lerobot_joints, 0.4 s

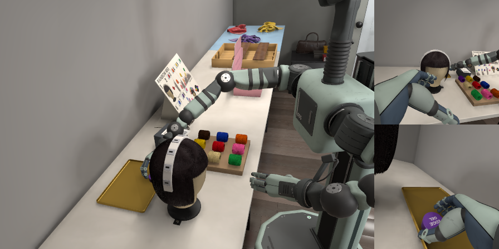R joints 94 13 43 55 -6 -9 -23, 694 -18 27, 4 56 -83, 96 20 18, 56, tips 15 5 105, 17 73 106, 3 74 105, -10 75 102. L joints 108 114 92 129 43 -40 -39, 337 285 229, -8 -83 -56, -98 17 -11, 81, tips 13 10 103, 18 -89 104, 3 -90 105, -11 -90 102. Torso joints 641. Base. Camera 563 859 769, -2 -86 -51, -99 7 -8
{"right_j1.pos": 94.1, "right_j2.pos": 12.7, "right_j3.pos": 42.7, "right_j4.pos": 55.3, "right_j5.pos": -5.8, "right_j6.pos": -8.6, "right_j7.pos": -22.7, "right_grip.pos": 69, "right_thumb_x.pos": 15.1, "right_thumb_y.pos": 5.0, "right_thumb_z.pos": 104.9, "right_index_x.pos": 17.5, "right_index_y.pos": 72.6, "right_index_z.pos": 105.6, "right_middle_x.pos": 3.4, "right_middle_y.pos": 73.9, "right_middle_z.pos": 105.3, "right_ring_x.pos": -10.4, "right_ring_y.pos": 74.6, "right_ring_z.pos": 102.4, "left_j1.pos": 107.5, "left_j2.pos": 113.6, "left_j3.pos": 91.6, "left_j4.pos": 128.7, "left_j5.pos": 42.9, "left_j6.pos": -40.0, "left_j7.pos": -39.3, "left_grip.pos": 100, "left_thumb_x.pos": 12.6, "left_thumb_y.pos": 10.3, "left_thumb_z.pos": 103.3, "left_index_x.pos": 17.8, "left_index_y.pos": -89.0, "left_index_z.pos": 104.3, "left_middle_x.pos": 3.3, "left_middle_y.pos": -89.5, "left_middle_z.pos": 105.3, "left_ring_x.pos": -10.6, "left_ring_y.pos": -90.1, "left_ring_z.pos": 102.1, "t1.pos": 640.9, "forward.pos": 0.0, "left.pos": 0.0, "turn_left.pos": 0.0}

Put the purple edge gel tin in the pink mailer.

{"right_j1.pos": 92.8, "right_j2.pos": 12.1, "right_j3.pos": 42.7, "right_j4.pos": 53.8, "right_j5.pos": -6.1, "right_j6.pos": -8.9, "right_j7.pos": -22.8, "right_grip.pos": 63, "right_thumb_x.pos": 12.5, "right_thumb_y.pos": 8.3, "right_thumb_z.pos": 104.9, "right_index_x.pos": 17.5, "right_index_y.pos": 68.9, "right_index_z.pos": 105.6, "right_middle_x.pos": 3.4, "right_middle_y.pos": 68.8, "right_middle_z.pos": 105.3, "right_ring_x.pos": -10.3, "right_ring_y.pos": 69.4, "right_ring_z.pos": 102.4, "left_j1.pos": 107.4, "left_j2.pos": 113.3, "left_j3.pos": 91.4, "left_j4.pos": 128.4, "left_j5.pos": 42.8, "left_j6.pos": -39.9, "left_j7.pos": -39.3, "left_grip.pos": 100, "left_thumb_x.pos": 12.6, "left_thumb_y.pos": 10.3, "left_thumb_z.pos": 103.3, "left_index_x.pos": 17.8, "left_index_y.pos": -89.0, "left_index_z.pos": 104.3, "left_middle_x.pos": 3.3, "left_middle_y.pos": -89.5, "left_middle_z.pos": 105.3, "left_ring_x.pos": -10.6, "left_ring_y.pos": -90.1, "left_ring_z.pos": 102.1, "t1.pos": 640.6, "forward.pos": 0.1, "left.pos": 0.1, "turn_left.pos": 0.0}
